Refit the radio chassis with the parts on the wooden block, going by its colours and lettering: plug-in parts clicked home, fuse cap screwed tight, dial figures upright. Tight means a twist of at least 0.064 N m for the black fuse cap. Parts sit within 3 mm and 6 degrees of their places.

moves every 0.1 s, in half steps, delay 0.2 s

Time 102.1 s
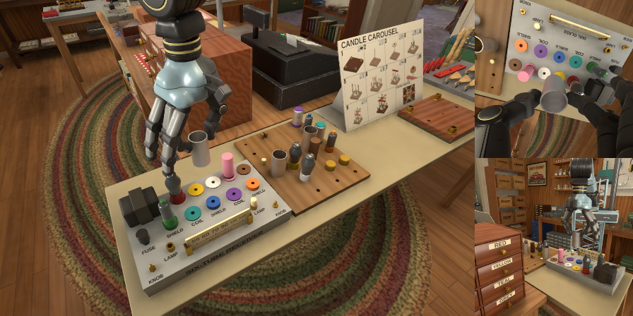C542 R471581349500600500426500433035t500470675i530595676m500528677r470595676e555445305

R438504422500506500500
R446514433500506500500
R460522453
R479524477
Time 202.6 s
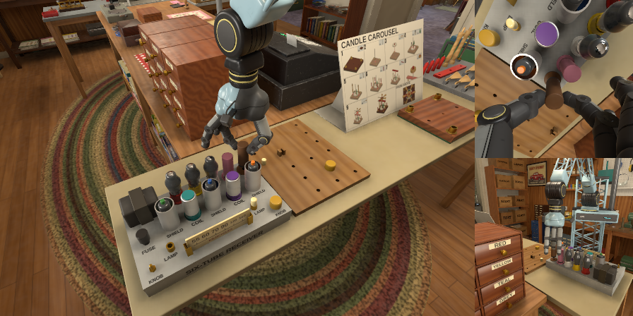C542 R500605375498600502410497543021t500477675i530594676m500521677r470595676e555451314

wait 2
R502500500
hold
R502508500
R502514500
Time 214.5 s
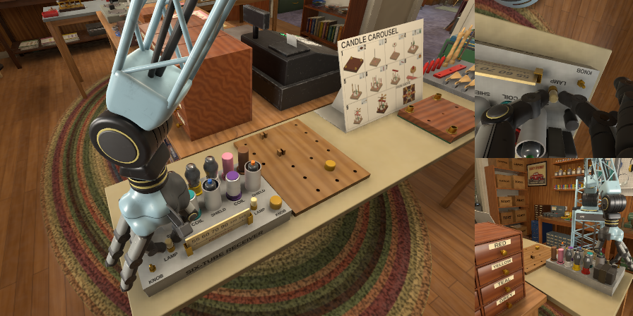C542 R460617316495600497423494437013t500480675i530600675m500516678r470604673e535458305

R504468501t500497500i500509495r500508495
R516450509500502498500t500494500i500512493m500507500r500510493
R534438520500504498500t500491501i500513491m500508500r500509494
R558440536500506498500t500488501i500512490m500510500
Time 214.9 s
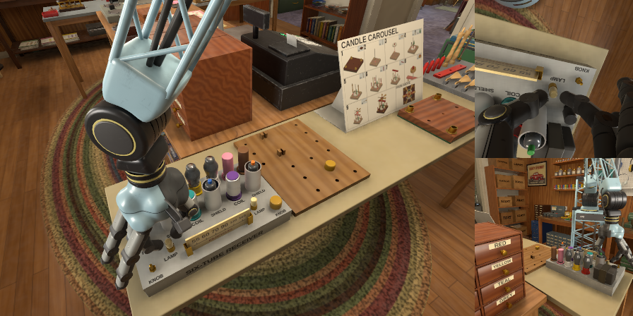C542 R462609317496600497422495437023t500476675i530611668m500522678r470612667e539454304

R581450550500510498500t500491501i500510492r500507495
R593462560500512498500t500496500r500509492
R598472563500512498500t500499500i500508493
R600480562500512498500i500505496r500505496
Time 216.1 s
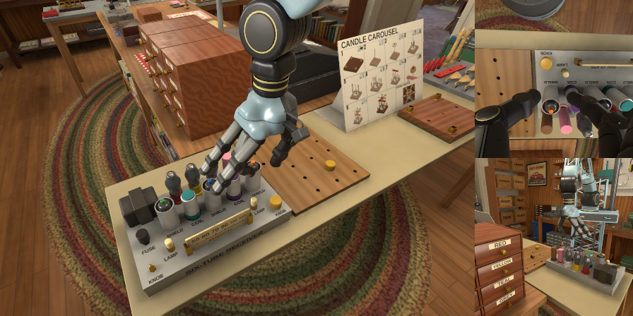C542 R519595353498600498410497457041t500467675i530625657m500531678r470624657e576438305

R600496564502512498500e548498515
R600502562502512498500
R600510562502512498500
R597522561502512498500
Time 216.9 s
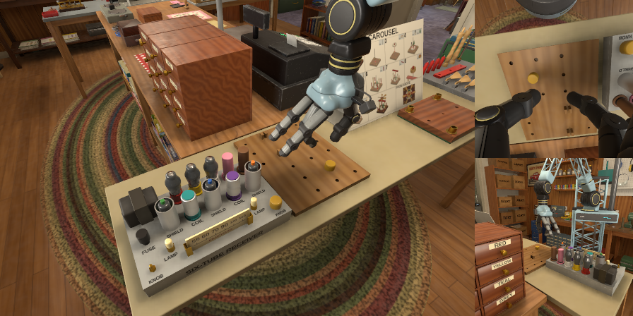C542 R558604378499600500404499473041t500467675i530625657m500531678r470624657e592441316

R530592521502504498500
R514574510
R505550503
R500524498
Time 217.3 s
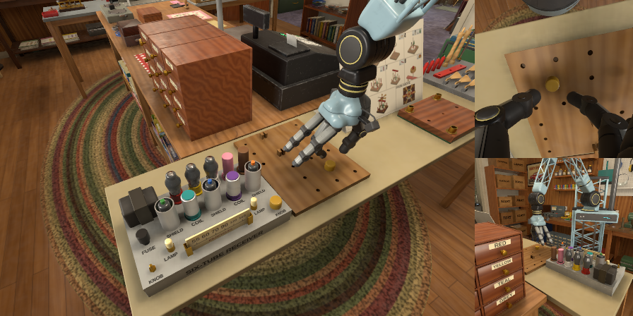C542 R563620382500600500403500475041t500467675i530625657m500531678r470624657e591451329

hold
hold
hold
hold
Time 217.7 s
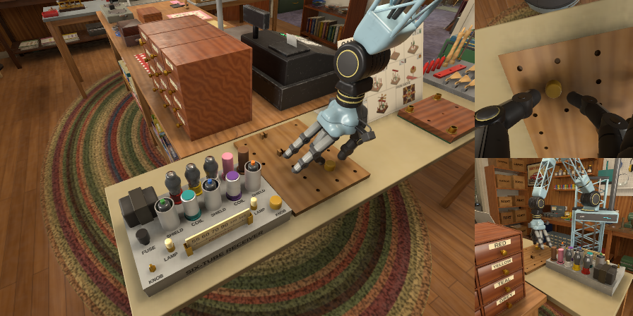C542 R563622382500600500403500475041t500467675i530625657m500531678r470624657e590453330

R500508500
R502518498
R502526498
R500524500m500499500
R500518500t500504500m500495500
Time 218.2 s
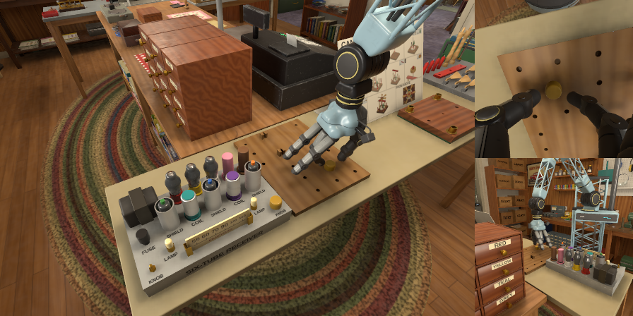C542 R564625381500600500403500475041t500467675i530625657m500531678r470624657e589454332

R500512500t500508500m500492500
Rt500511500m500490500
Rt500501500m500498500
Rt500504498i500497503m500491497r500498502
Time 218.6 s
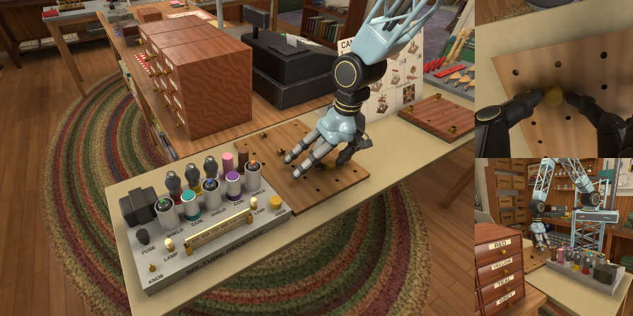C542 R563628381500600500403500475028t500473675i530625657m500525678r470624657e589456334

Rt500509496i500493506m500482493r500494505
Rt500514495i500493506m500478491r500493506
Ri500492506r500492506
Rt500514496i500492506m500480493r500492506
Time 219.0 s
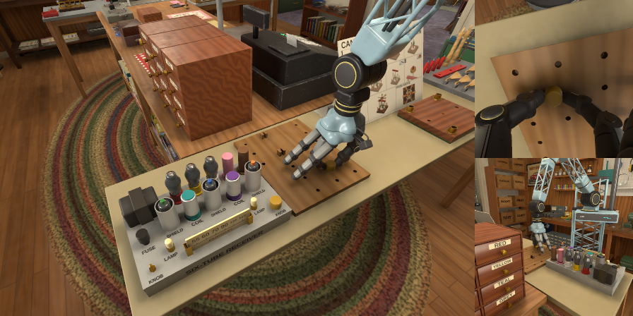C542 R564628381500600500403500475024t500474675i530619662m500522677r470620661e589456334

R500492500i500492506r500492506
R500478498i500492505r500492505
R495454497i500492505m500479492r500492505
R491430494i500492505r500492505
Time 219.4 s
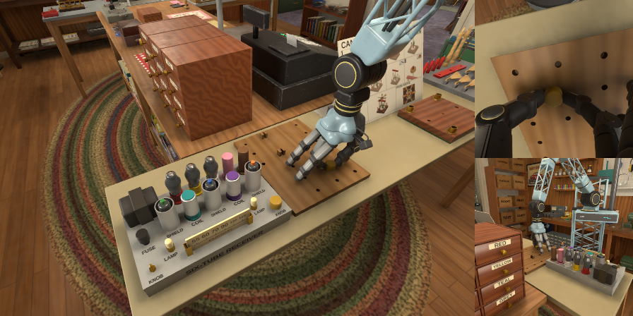C542 R564627381500600500403500475024t500475675i530611668m500522677r470612667e589455333

R479412486i500492505r500492505
R465406476
R446412463
R434424454498500500500
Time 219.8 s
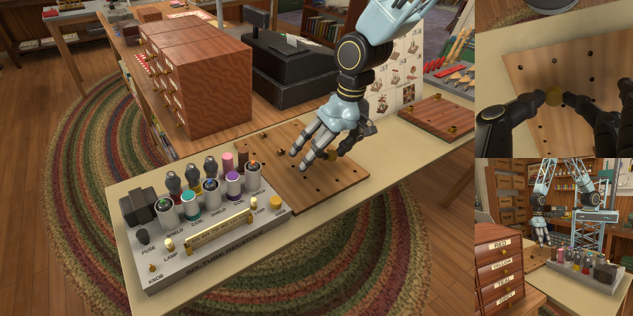C542 R560610379500600501403500475024t500475675i530601674m500522677r470601674e591445321

R422442446
R414456443
R409470440
R407480438
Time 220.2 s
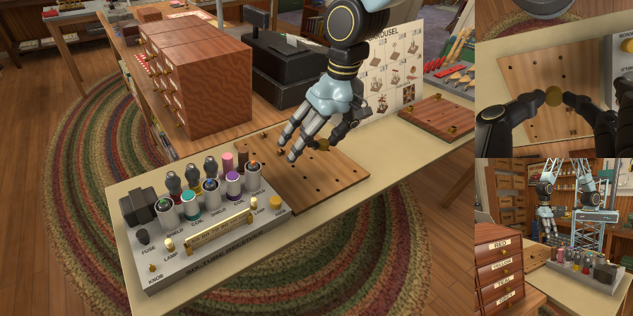C542 R545597368500600501403500475024t500475675i530599675m500522677r470600675e586438309

R408488436
R406496435
R406498437500500502500
R406498437
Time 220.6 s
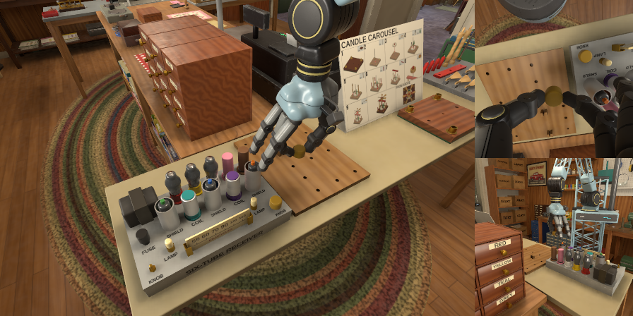C542 R528594357500600500403501475024t500475675i530599675m500522677r470600675e578436302

R408498436
R406498435
R406498437
R406498437
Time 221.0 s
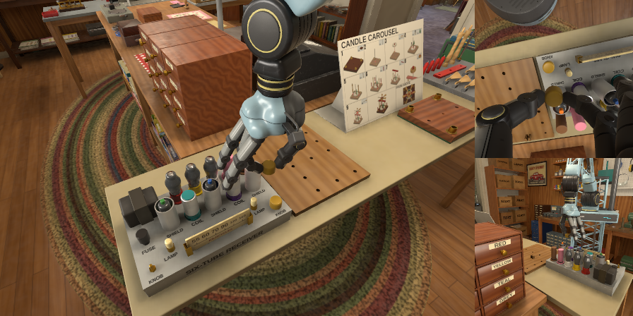C542 R510594344500600501403500475024t500475675i530599675m500522677r470600675e569437298

R406498437498500502500
R406498435
R406500435
R406504435
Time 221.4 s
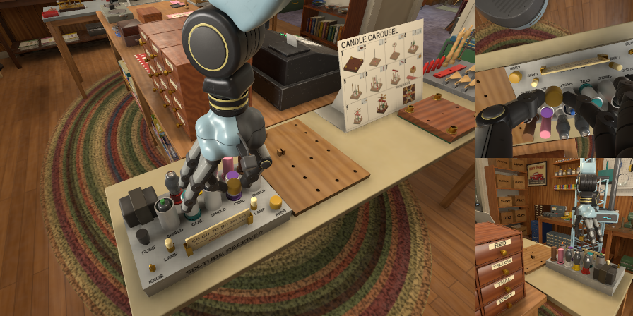C542 R490594331500600501403500476024t500475675i530599675m500522677r470600675e559439295

R406510437
R409516438
R411528440
R416542443
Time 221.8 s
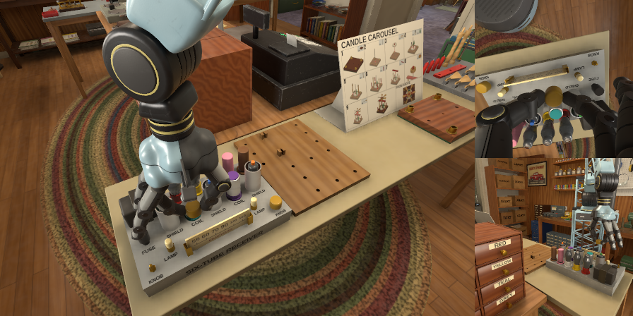C542 R472595318500600500403500476024t500475675i530599675m500522677r470600675e547443292

R430558452
R450570465
R472566479
R486552492
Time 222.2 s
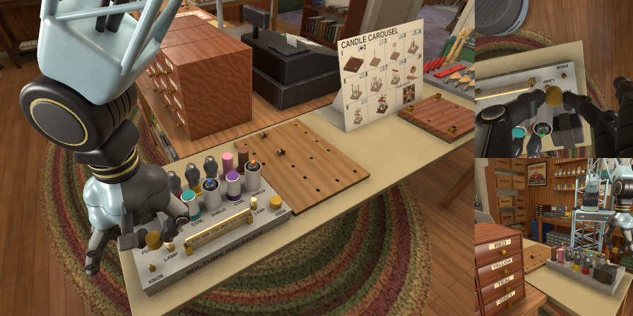C542 R455607306500600500403500476024t500475675i530599675m500522677r470600675e532452291

R496530499
hold
hold
R502498502500500502500
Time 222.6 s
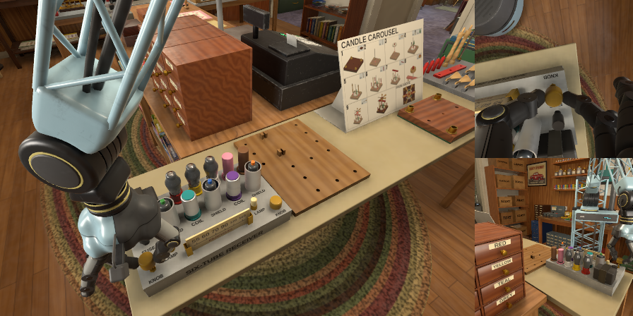C542 R453614305500600500403500475024t500475675i530599675m500522677r470600675e527457292

hold
hold
hold
hold
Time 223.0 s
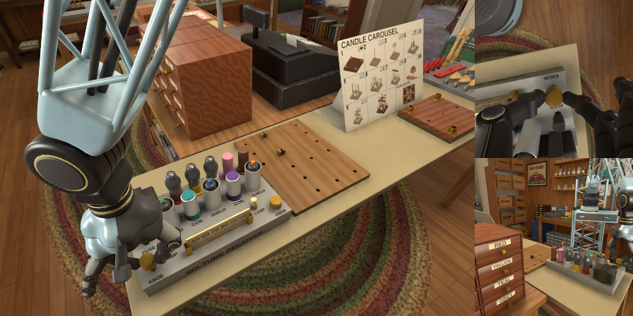C542 R453614305499600500403499475024t500475675i530599675m500522677r470600675e528456292

R500500502
R500504502498500500500
R500510502
R500512502
R500512500
R500512500
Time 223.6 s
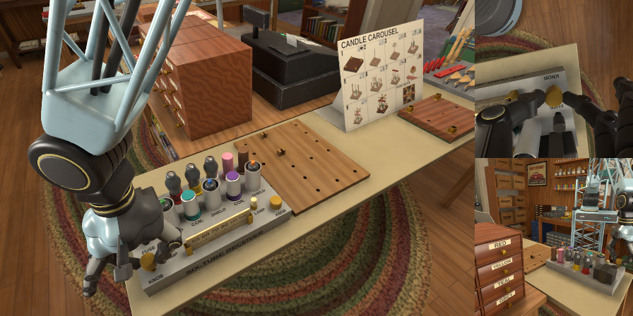C542 R453615306499600500403499475024t500475675i530599675m500522677r470600675e527457293

R500512500
R500512500
R500510500
hold
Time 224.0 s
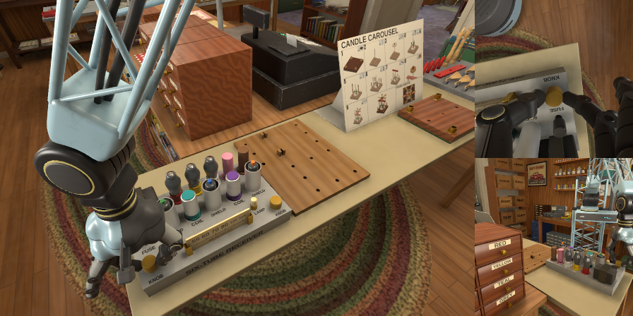C542 R453618306499600500403499475024t500475675i530599675m500522677r470600675e526459294

hold
hold
Rt500510497m500484495
Rt500503499m500494498
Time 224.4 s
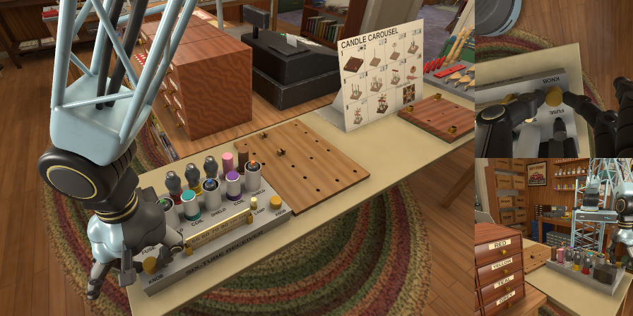C542 R453619306499600500403499475024t500475675i530599675m500522677r470600675e526459294

R500498500t500499500m500501500
hold
Rt500499500
Rt500499500m500500499
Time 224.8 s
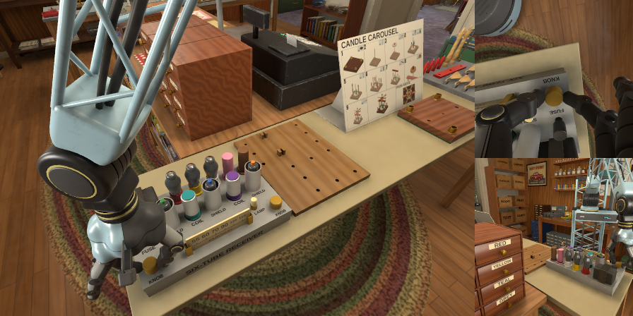C542 R453618306499600500403499475028t500474675i530599675m500524678r470600675e526459294

Rt500497500m500502500
Rm500502500
hold
Ri500512492m500502500r500512492
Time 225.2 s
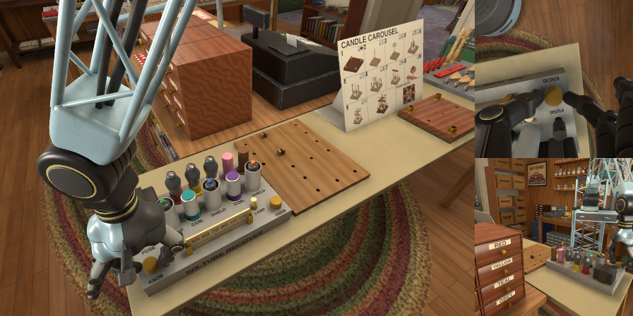C542 R453618306499600500403499475031t500471675i530599675m500526677r470600675e526459294

Rt500499500i500518488r500518488
Ri500519487m500502500r500519487
R502494500i500514490r500514490
R502478500t500499501i500508493r500508493
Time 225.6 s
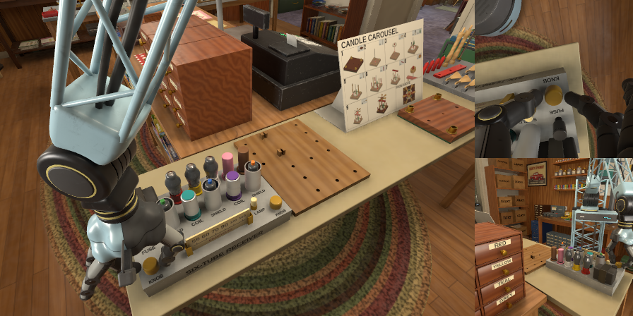C542 R453618306499600500403499475034t500470675i530618663m500528678r470618663e526459294

R500462500i500505496r500505496
R500470500i500502498
Ri500505496
R500500500
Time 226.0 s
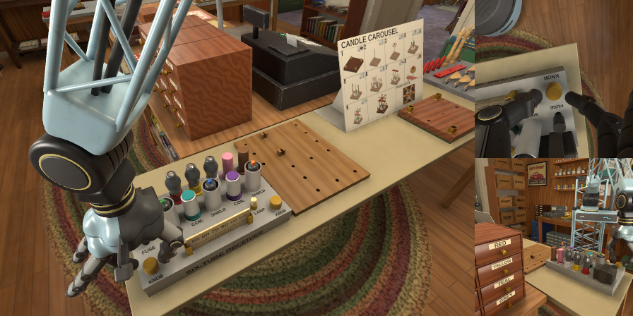C542 R453613305498600500403498475036t500469676i530622660m500528678r470624657e529456293

Rt500502500i500502498m500499501
Rt500506500m500496501
hold
Rt500506500m500494500
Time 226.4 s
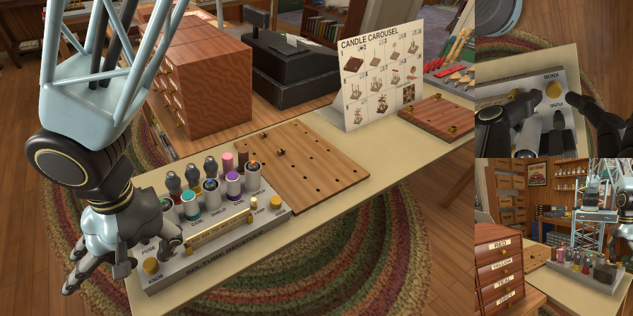C542 R453613305499600500403498475033t500471676i530624657m500527678r470625657e529456293

Rt500506500m500494500
Rt500506500m500494500
Rt500506500m500494500
Rt500506500m500494500
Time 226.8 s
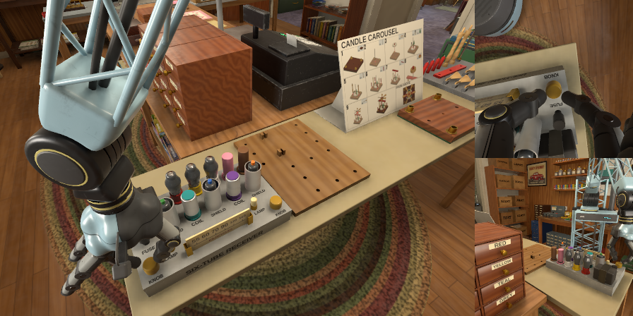C542 R453613305499600500403499475019t500478676i530624657m500520679r470624657e529456293

Rt500506500m500494500
Rt500506500m500494500
Rt500506500m500494500
Rt500506500m500494500
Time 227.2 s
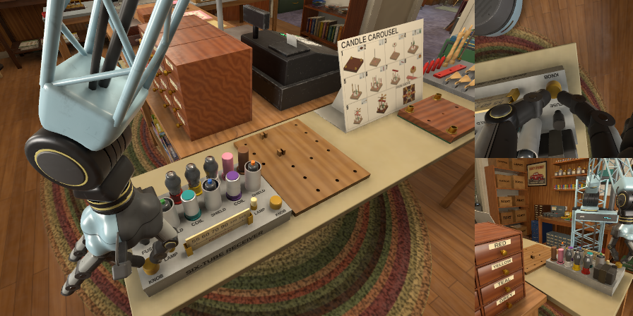C542 R453613305499600500403499475004t500486676i530624657m500513679r470624657e529456293

Rt500502499m500497498
R500506500t500507497i500497503m500489495r500498502
R500512500t500512494i500493506m500481491r500495505
R500518500t500512495i500493506m500481492r500492507
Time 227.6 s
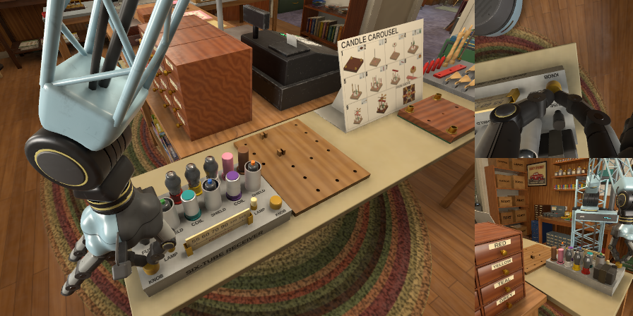C542 R453613305499600500403498475000t500489676i530624658m500509678r470624657e528456293

R500518500t500506498i500492506m500491497r500492507
R498526500t500505499i500492506m500493498r500492506
R498530498r500497503
hold
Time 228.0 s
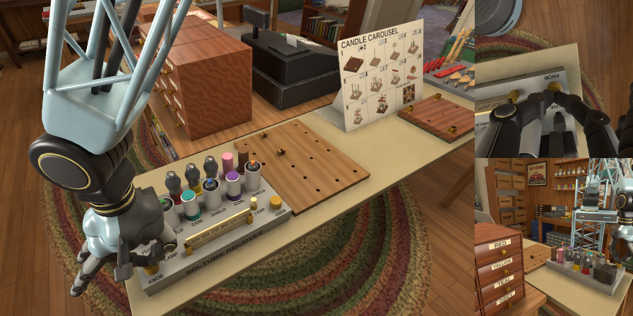C542 R453614305499600500403499475000t500489675i530613666m500507677r470614666e528457293

R498528500i500500499r500502498
R498516500i500502498r500503497
R500506500
R500504500r500506495
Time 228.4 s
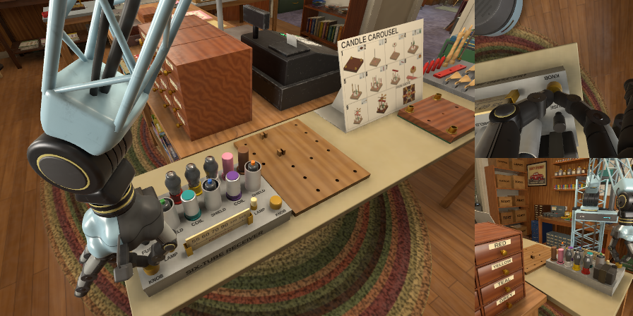C542 R453614305499600500403499475000t500489676i530612666m500507677r470612667e527457293

hold
hold
R498500498t500504498i500502499m500495498r500507495
R498496498t500498499i500506496m500502499r500508494
R500490500t500491500i500509493m500510500
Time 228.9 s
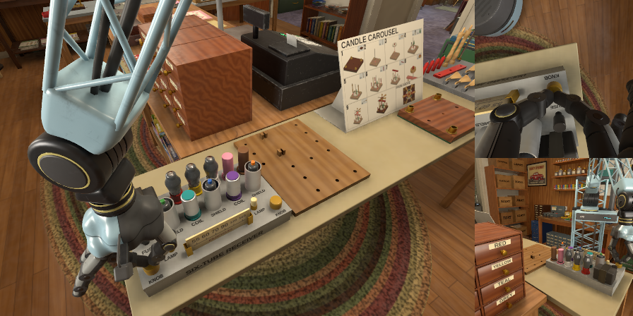C542 R453614305499600500403499475000t500489676i530613666m500507678r470613667e528457293

R502484502t500499500i500509493m500502500r500505496
R506478501t500498500m500503501r500505495
R508476498t500496500m500504501r500505495
R512468500t500492500m500508500
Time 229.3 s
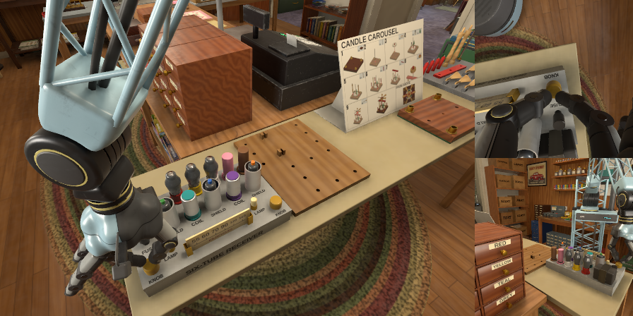C542 R454611305498600500403498475004t500485676i530624658m500512678r470621661e530455292

R516458501t500489500m500511500r500503497
R522450500t500488500m500512500
R526448499t500488500m500512500r500503497
R527448501t500488500m500512500r500503497
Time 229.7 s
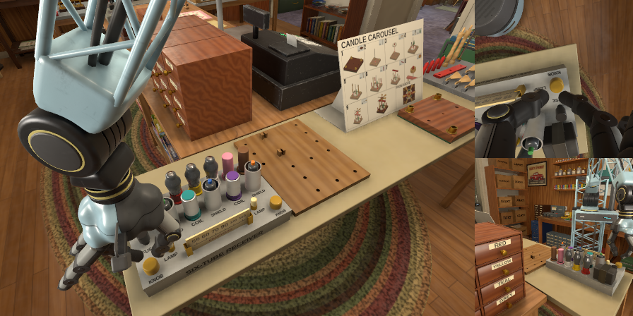C542 R456605305498600500403498475021t500477676i530624657m500521678r470619662e536450291

R527446501500500498500t500488500m500512500r500503497
R527446501t500488500m500512500r500503497
R526444499t500488500m500511500
R529446501t500491500m500508500r500505496
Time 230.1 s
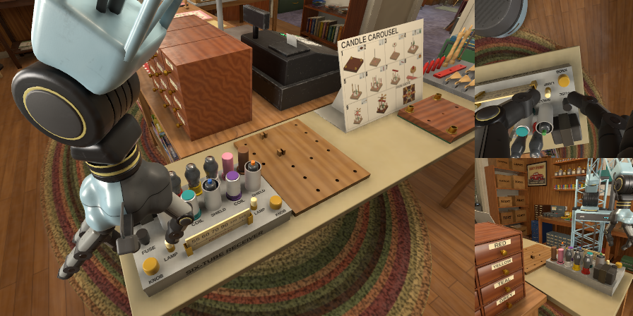C542 R462594305498600500403499475050t500463676i530624657m500536678r470617664e544443287

R529446501500500498500
R529448501
R526448499r500505496
R527454501r500504496
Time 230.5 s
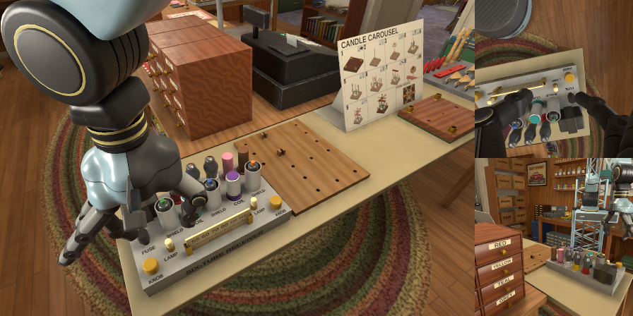C542 R468582305499600500403499475069t500453676i530624657m500545678r470620661e553437283

R522460500
R518468501r500504496
R515474501
R513486502
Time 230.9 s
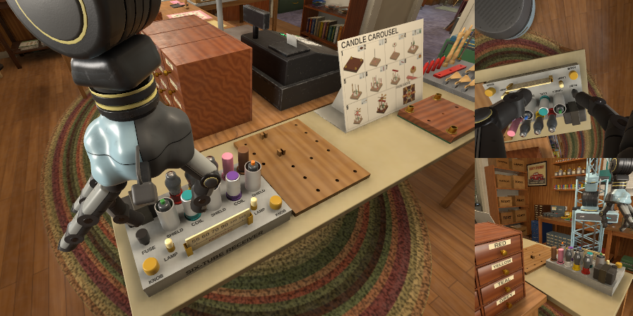C542 R472574305499600500403499475069t500453676i530624657m500545678r470620661e561433280

R508494500
R504502499
R502504500
hold
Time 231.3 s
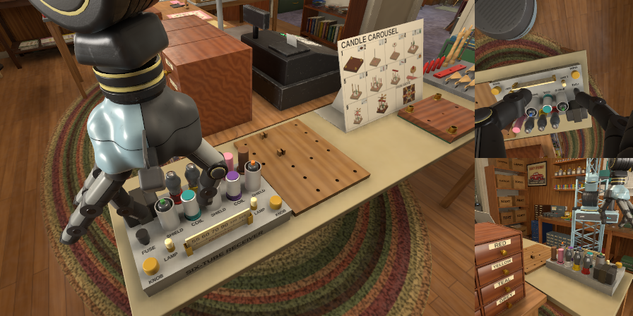C542 R474571305499600500403499475069t500453676i530624657m500545678r470621660e563432278

hold
hold
hold
hold
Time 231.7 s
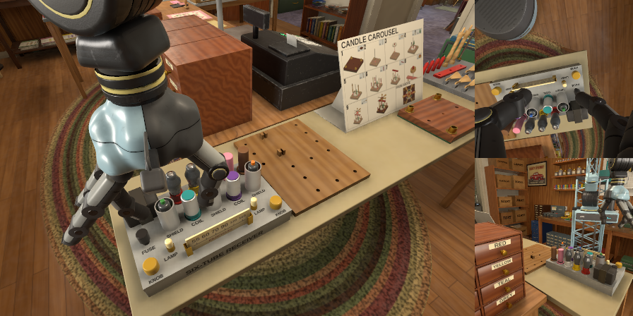C542 R474572305499600500403499475069t500453676i530624657m500545678r470621660e562432279

hold
hold
hold
hold
